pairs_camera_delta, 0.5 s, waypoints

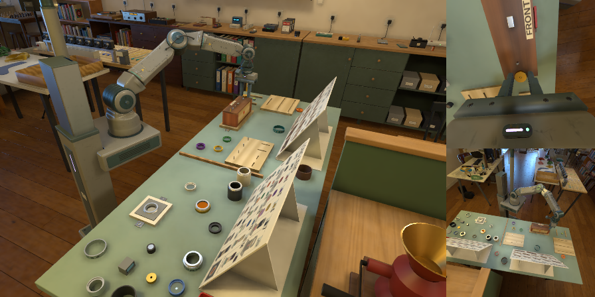R 121 -298 1514, -2 84 54, -87 -28 40, 31. Base. Camera 680, 2 -84 -54

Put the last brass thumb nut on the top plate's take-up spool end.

position x=-11 y=-11 z=-54 rotation rx=-0.9 ry=-0.6 rz=+0.0 | base forward=+0 left=+0 turn_left=+0.0
